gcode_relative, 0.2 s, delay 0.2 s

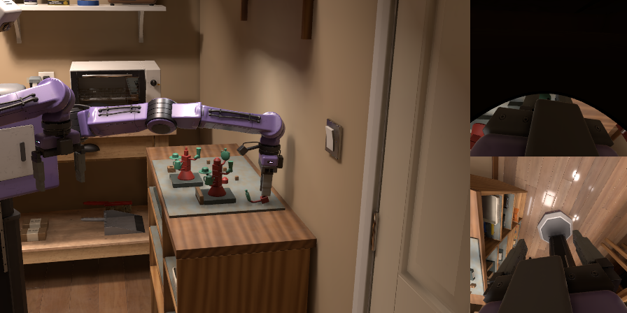R 422 33 214, 0 0 -100, 0 -100 0, 94. L 475 694 54, -4 -4 -100, 79 -62 0, 32. Camera 1725 -575 696, -71 64 -29, 67 74 2

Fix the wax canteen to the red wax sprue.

T2 G91 G1 X-0.3 Y-0.4 Z-1.3
